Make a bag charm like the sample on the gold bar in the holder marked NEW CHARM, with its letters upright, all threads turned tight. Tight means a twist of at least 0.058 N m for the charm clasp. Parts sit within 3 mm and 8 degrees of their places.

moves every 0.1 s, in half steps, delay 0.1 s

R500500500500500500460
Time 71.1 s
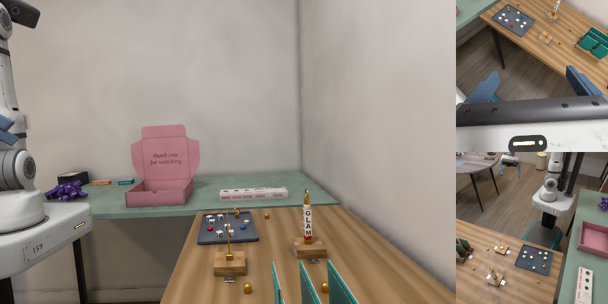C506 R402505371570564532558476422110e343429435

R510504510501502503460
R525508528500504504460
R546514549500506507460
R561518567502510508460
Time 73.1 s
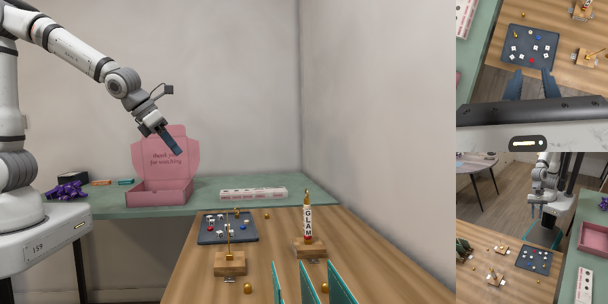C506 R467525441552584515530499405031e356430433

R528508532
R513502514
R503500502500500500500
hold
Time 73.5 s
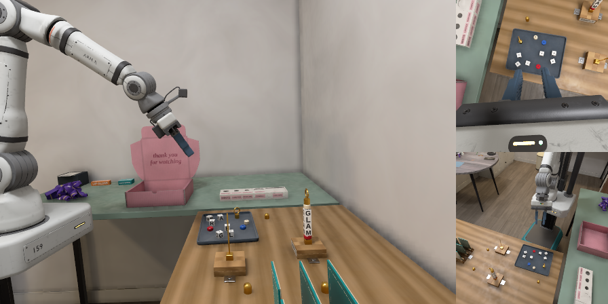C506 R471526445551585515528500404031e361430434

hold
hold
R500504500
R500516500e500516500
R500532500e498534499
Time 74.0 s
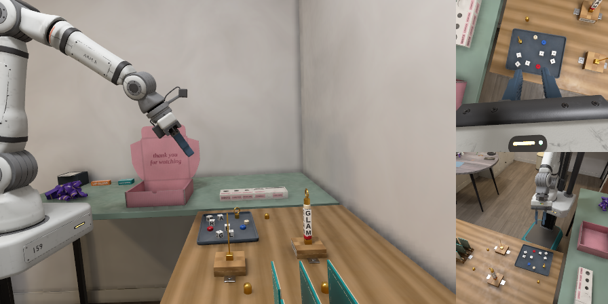C506 R471527445551585515528500404031e361431434

R500546500e500546500
R500554500e504546500
R500552500e504544500
R500546500e500544500
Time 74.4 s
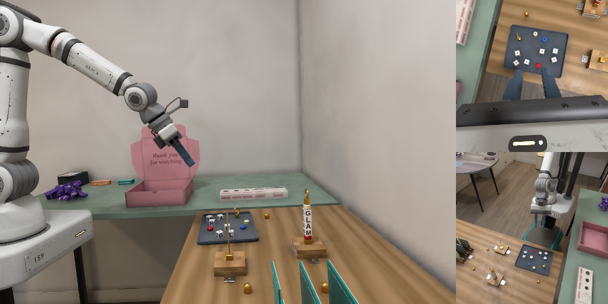C506 R471537445551585515528500404031e362440434

R498542499e497544501
R498544499e498544499
R500542500e498544499
R500538500e497544501
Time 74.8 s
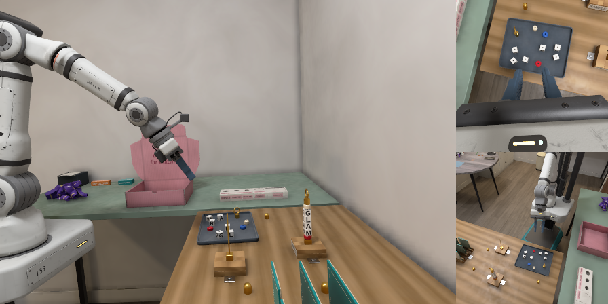C506 R471546445551585515528500404031e362450434

R500528500e493540500
Re493524500
R500502500
hold
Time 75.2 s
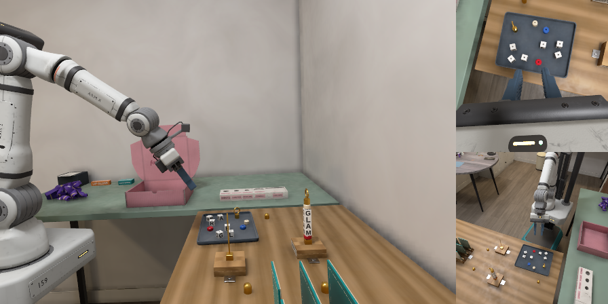C506 R471551445551585515528500404031e361455434

hold
hold
R509516501
R519534499500502500500
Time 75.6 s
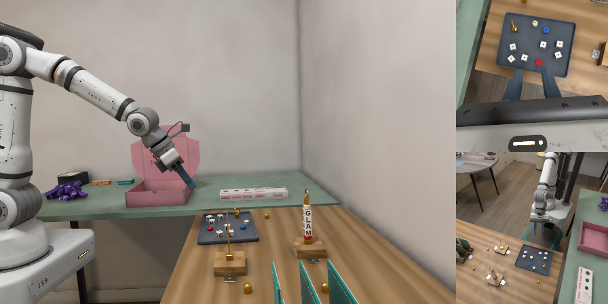C506 R471552445551585515528500404031e362455434

R532554500
R538564499500502500500
R540570498500504500500
R538568499
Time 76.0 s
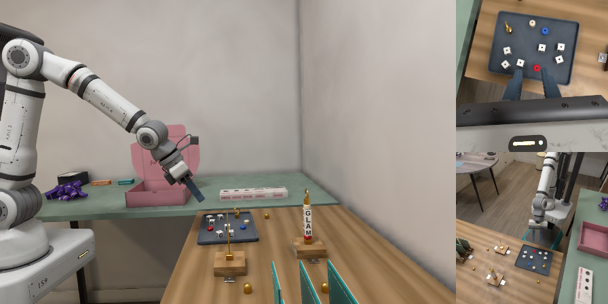C506 R479564444551585514526500403031e375458434

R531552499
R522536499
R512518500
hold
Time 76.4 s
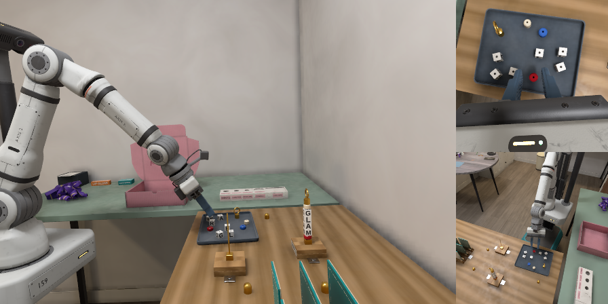C506 R484572444551585513525500403031e384462434

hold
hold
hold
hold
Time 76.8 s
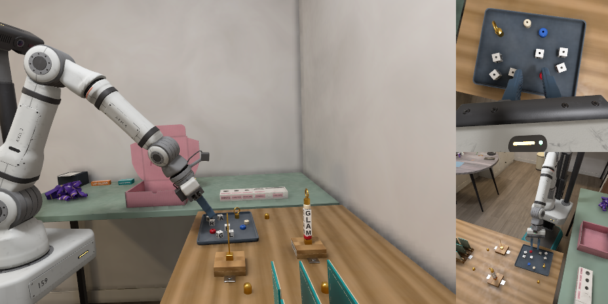C506 R484572444551585513525500403031e384462434

R505500482
R513500466
R517500459500502500500
R514500467
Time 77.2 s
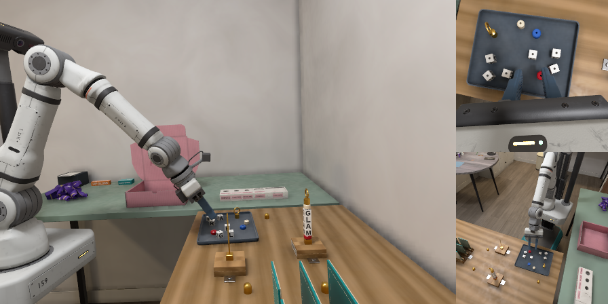C506 R486572439551585513525500403031e385462432

R509500480
hold
hold
hold
R499498502500486500500
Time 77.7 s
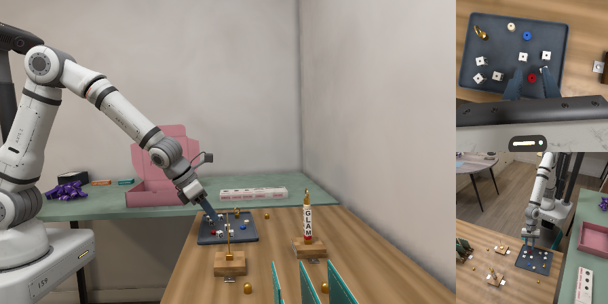C506 R487572436551585513525500403031e386463431

R500496504500472500500
R500494504500464500500
R500492504500462500500
R500494504500460500500
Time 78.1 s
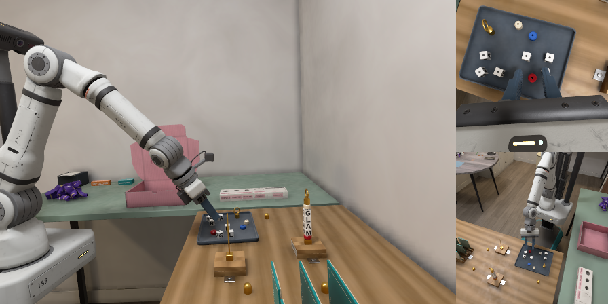C506 R487572437548585522543500410031e387463429

R500494504502458501500
R500496504502458501500
R498496503501460498500
R497498505500460500500
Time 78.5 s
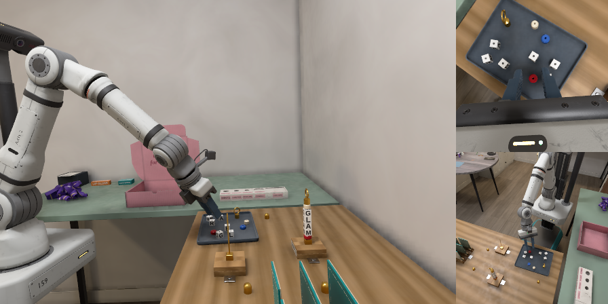C506 R487571438539585535567500426031e391465427

R498500503500460500500
R498500503500458500500
R496500502500460500500
R496502502500460500500
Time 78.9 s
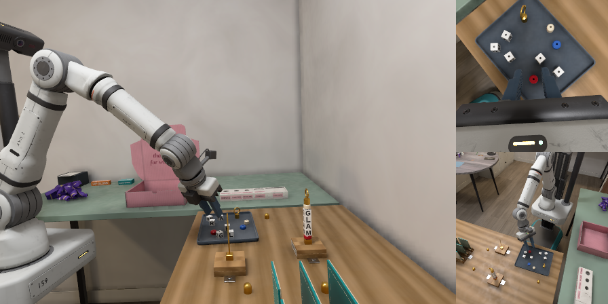C506 R486570439528585545585500448031e395468425

R499504502502460501500
R499506502502458501500
R497506501500460500500
R496506502500464500500
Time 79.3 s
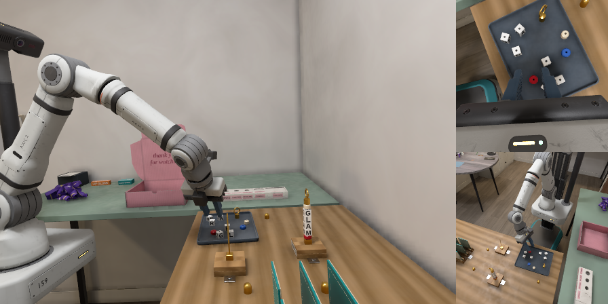C506 R486571439514585551597500475031e401472423

R497506501500470500500
hold
R498502499500494500500
hold
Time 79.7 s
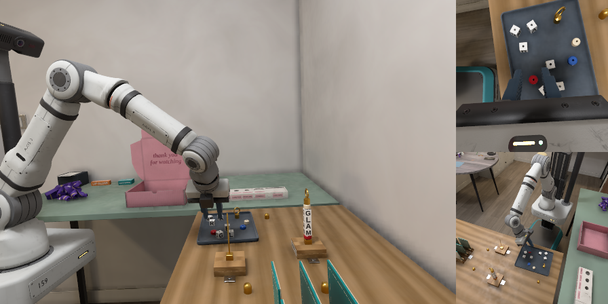C506 R485573439505585553600500491031e404475422

hold
R502514501
R502530501
R502542501
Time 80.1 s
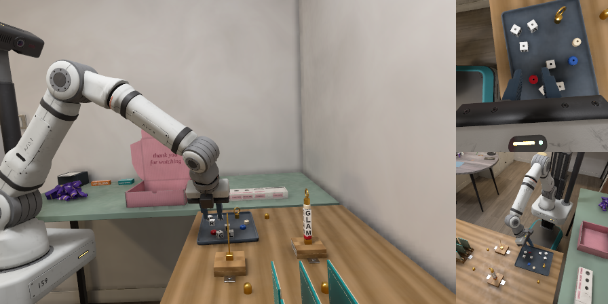C506 R485574439505585553600500492031e406476422

R500542500
R497532501
R497522501
R500512500
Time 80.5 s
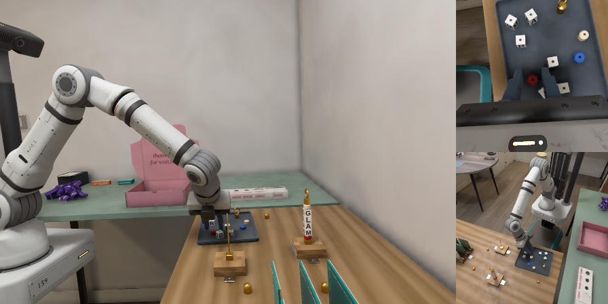C506 R485582439504585553600500492031e409478422

hold
hold
R500498500500500500469
hold
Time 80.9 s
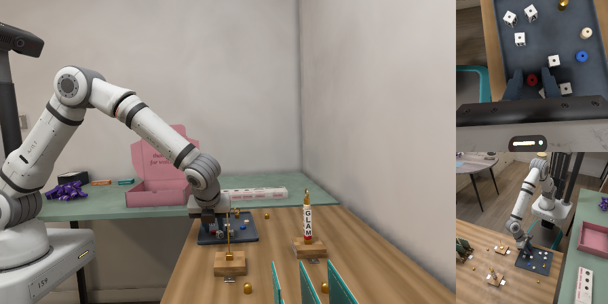C506 R486583439505585553600500491031e409478421

hold
hold
hold
hold
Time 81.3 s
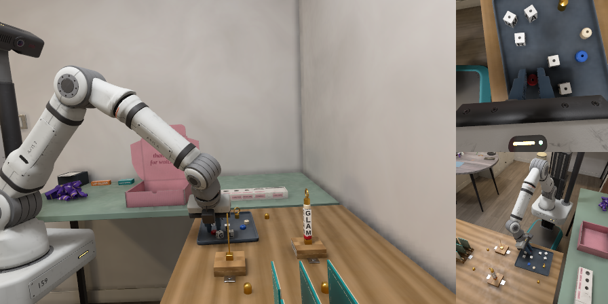C506 R486583439505585553600500491017e409478421

hold
hold
R500474500
R499450497500502500500
R502434488500514500500
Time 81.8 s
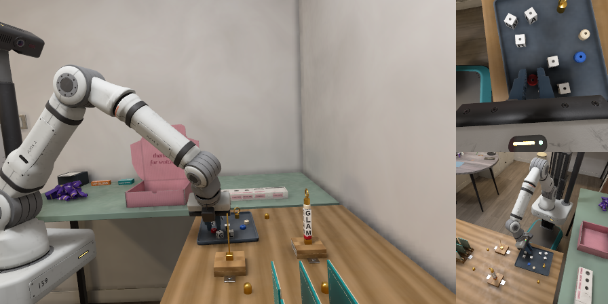C506 R486578439505585553600500491017e407477422

R504438477500526500500
R508448470500536500500
R507462467500540500500
R508474466500540500500
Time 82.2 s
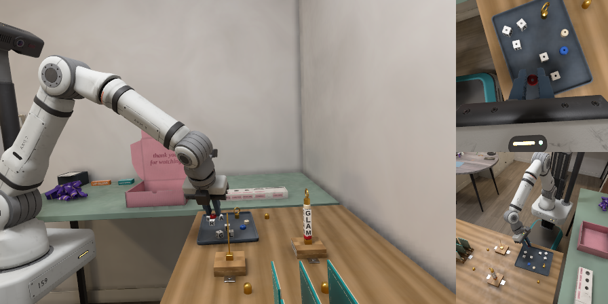C506 R487567434517585550595500469017e399471421

R509478464500540500500
R509478464500540500500
R507478463500540500500
R507478463498540499500
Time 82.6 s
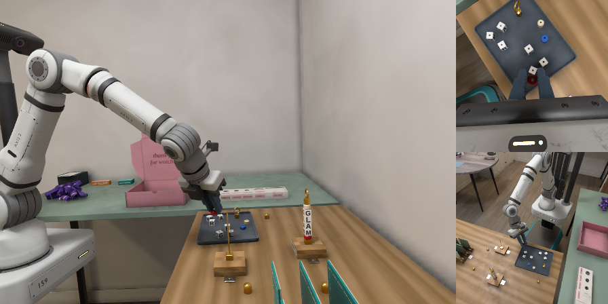C506 R489563426530585544583500444017e393467420

R508478461498540499500
R507478460500540500500
R507476460500540500500
R507476460500540500500
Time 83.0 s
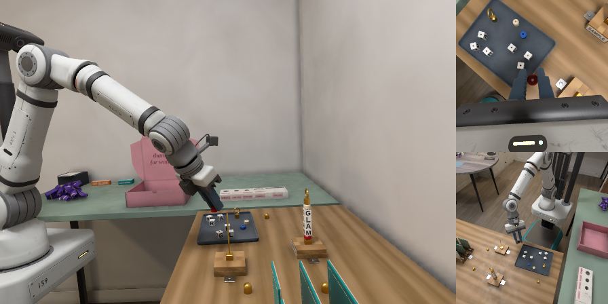C506 R490558418541585534563500423017e387464421

R507476460498540499500
R506478457498540499500
R506476457500540500500
R505476455500540500500
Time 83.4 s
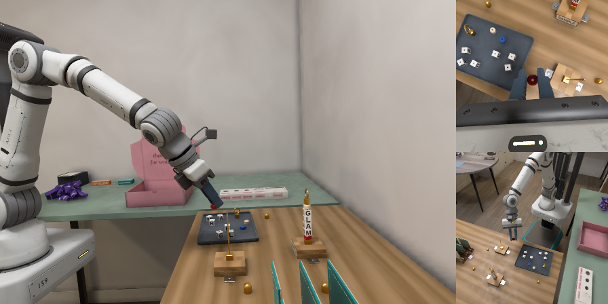C506 R491554410549585521539500408017e383462421

R505476455499540502500
R506478450497540501500
R507482447498538499500
R506494446500534500500
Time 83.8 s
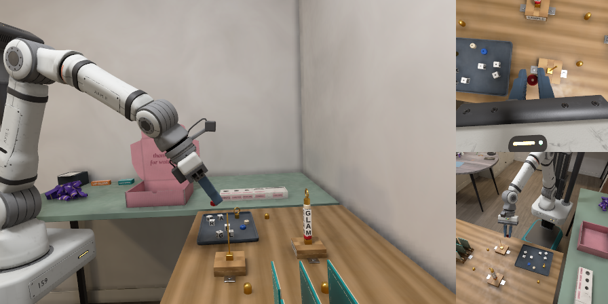C506 R492549400553585506512500401017e381461421

R504502449500526500500
R502504469500516500500
R501500487
hold
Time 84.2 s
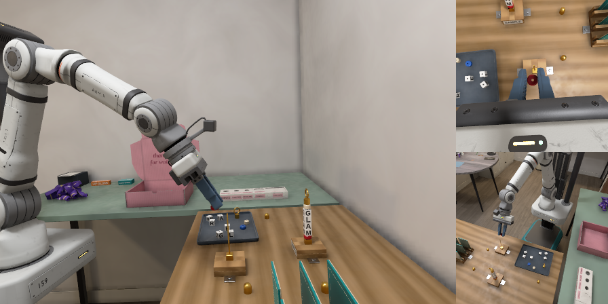C506 R493550393553585500499500400017e382462420

hold
R514500499
R526502499
R533504498
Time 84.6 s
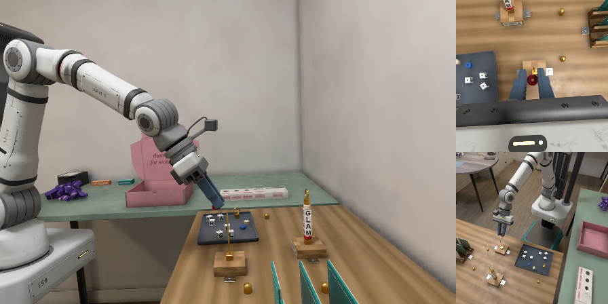C506 R495550392553585500499500400017e384463420

R527504497
R517504498
R508510498
R503514499
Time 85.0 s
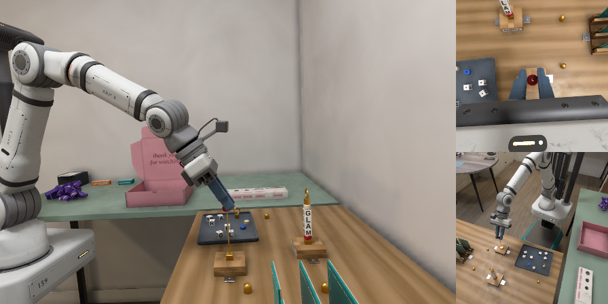C506 R499551392553585500500500400017e387464419

R500520500
R497532501
R497546501
R500562500
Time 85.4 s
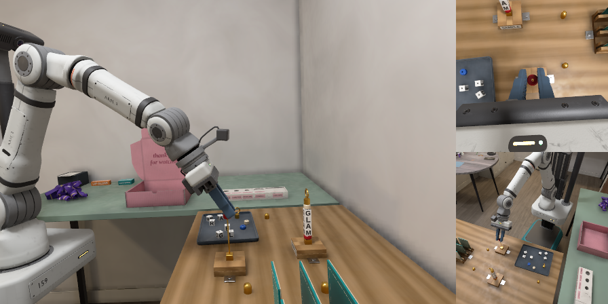C506 R499557392553585500500500400017e389466418

R500572500
R500572500
R498562499
R498546499
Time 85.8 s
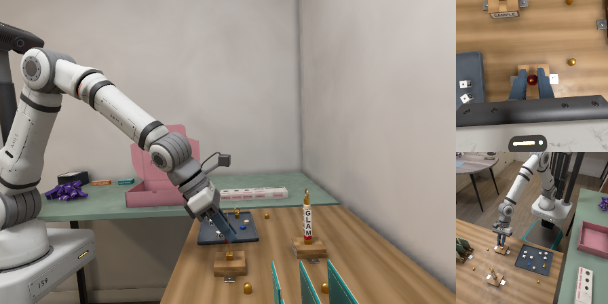C506 R499571392553585500499500400017e395469416

R500530500
R500516500
R500506500500500500514
hold
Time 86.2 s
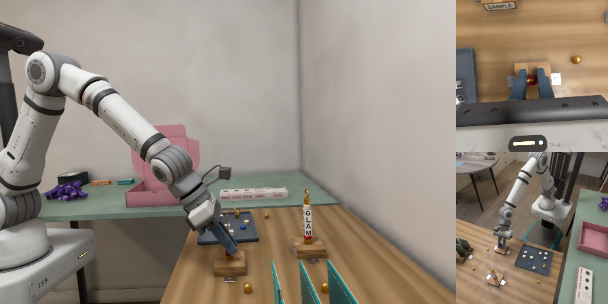C506 R499575392553585500499500400019e397471415

hold
hold
hold
hold
R478488501
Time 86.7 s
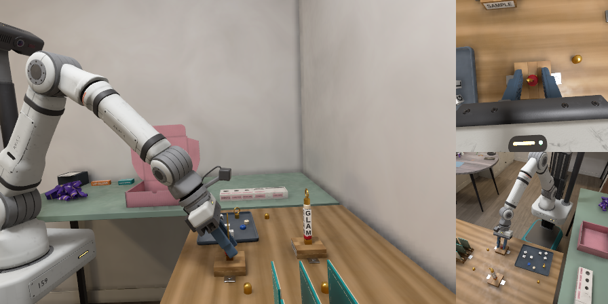C506 R499576392553585500499500400031e397471415

R459478507500498500500
R449472533500490500500
R454478564500478500500
R466488596500468500500
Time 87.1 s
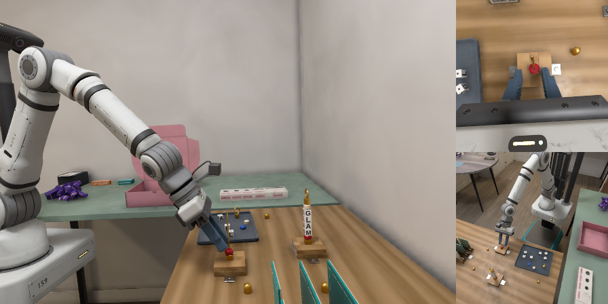C506 R492572396553585502504500400031e389465419

R476496611500464500500
R484500617502462501500
R485500618502462501500
R484500617500462500500
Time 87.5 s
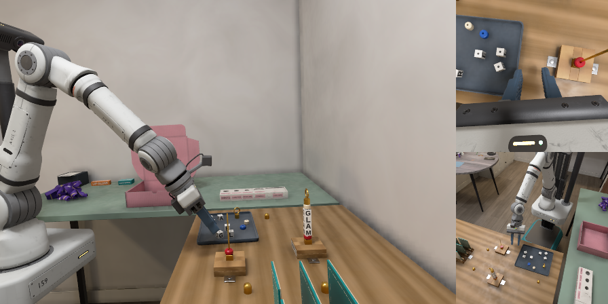C506 R487571418551585515529500404031e386463425

R484500617500462500500
R484500617502462501500
R484500616502462501500
R484500613500462500500
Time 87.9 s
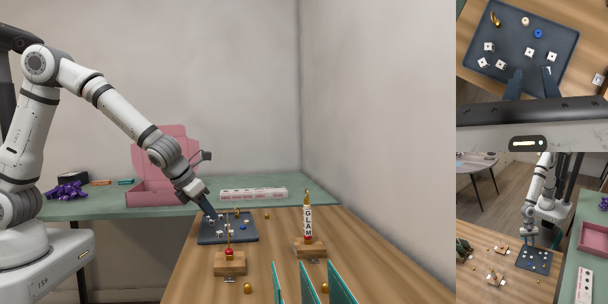C506 R484571442545585528553500415031e386463431

R484500604500466500500
R486500584502472501500
R491500560502480501500
R496500532
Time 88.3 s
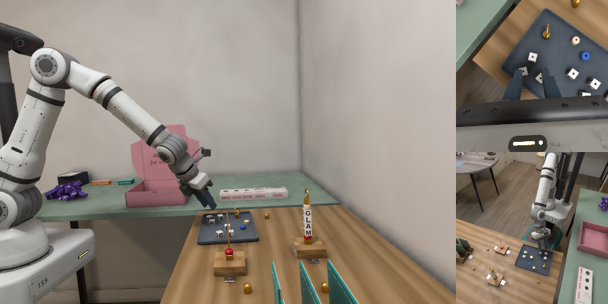C506 R482571462538585537570500429031e387463436

R498498512500496500500
hold
R501500498
R501504498
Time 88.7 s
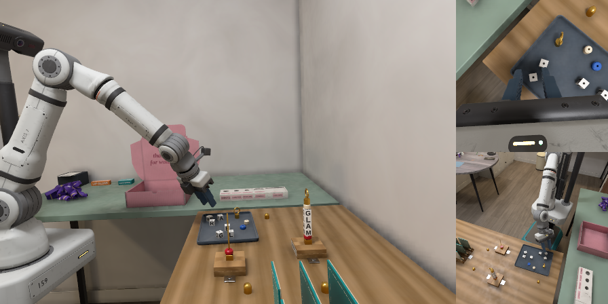C506 R481571465536585538573500431031e387463437

R501516498
R500530500
R500540500
R500540500
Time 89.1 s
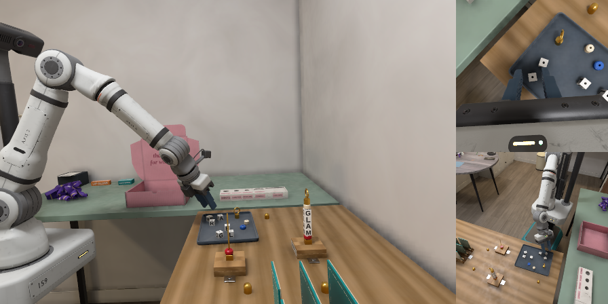C506 R481575465536585538573500431031e391465437

R500532500
R500524500
hold
hold
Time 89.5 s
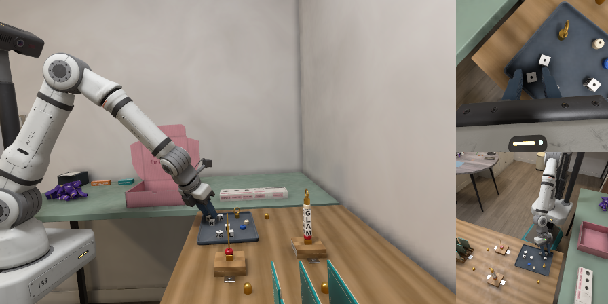C506 R482581465536585538573500431031e394467437

hold
R500500500500500500469
hold
hold
hold
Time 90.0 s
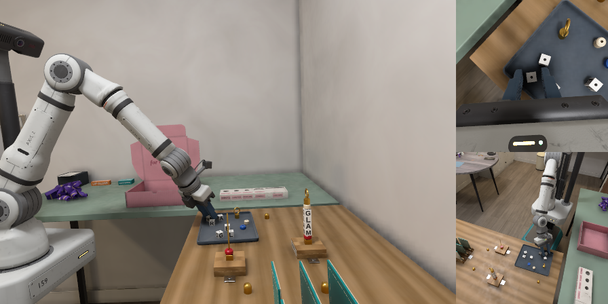C506 R482582465536585538573500431021e394467437

hold
hold
hold
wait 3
R498478499
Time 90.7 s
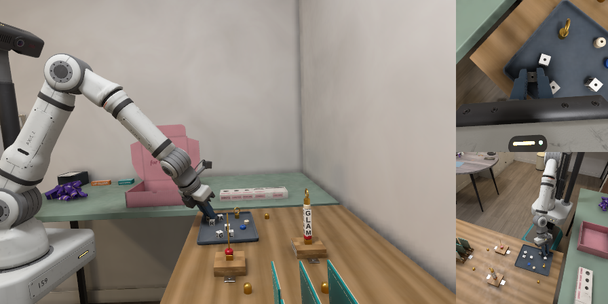C506 R482582465536585538573500431015e394467437

R500454496
R507432476500508500500
R513426452500518500500
R519436426500528500500
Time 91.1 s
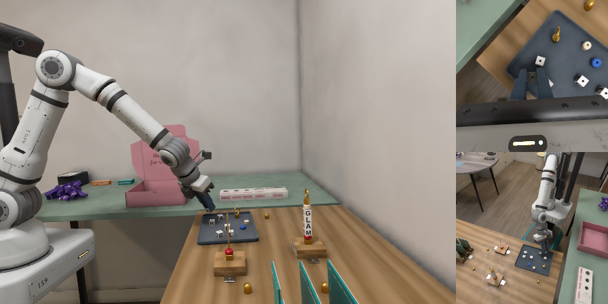C506 R483570460538585536569500427015e387463435

R523454407500534500500
R527466396500538500500
R528466394500538500500
R526462395498536499500
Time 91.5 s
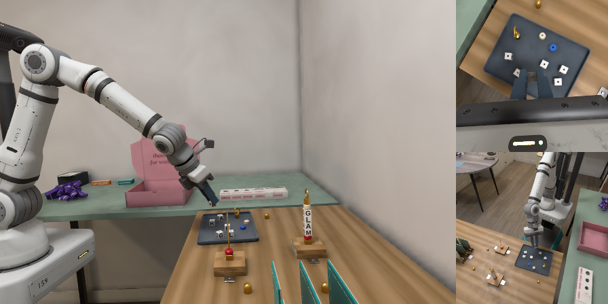C506 R488561440546585526548501412015e383461430

R526464395498536499500
R527466393498536499500
R524466394500536500500
R524466394500534500500
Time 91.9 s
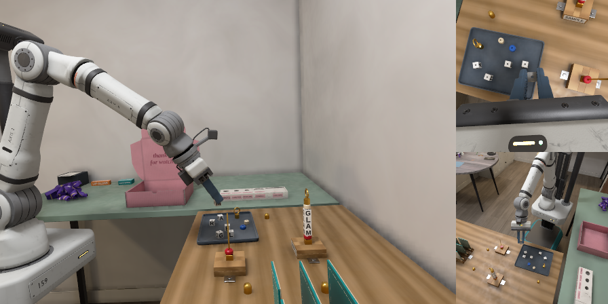C506 R492554418551585513525500403015e382461426

R525466397500532500500
R522474405498528499500
R520482417498524499500
R515492433498520499500
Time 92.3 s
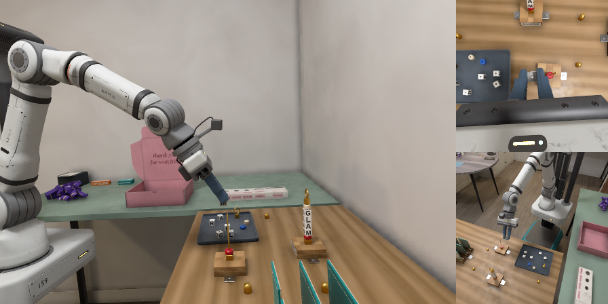C506 R497549399553585503505500400015e384462421

R511502449500514500500
R506504473500508500500
R501500489
hold
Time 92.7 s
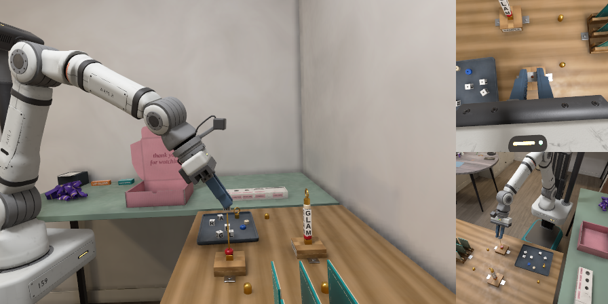C506 R498549392553585499498500400015e386464419

hold
R499504502
R501510503
R501516503
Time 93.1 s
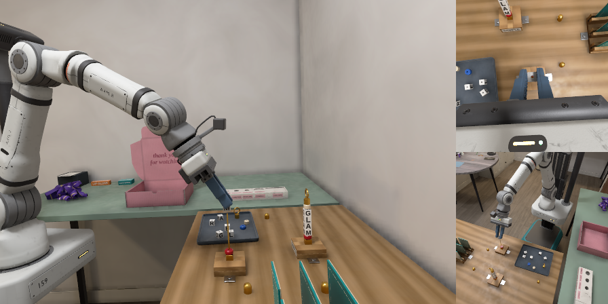C506 R498550392553585499498500400015e386464419

R500522500
R500530500
R498542499
R500554500
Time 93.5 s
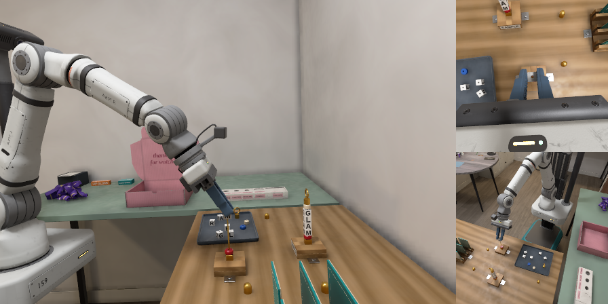C506 R498556392553585499498500400015e388465418

R500562500
R500564500
R498556499
R497542501
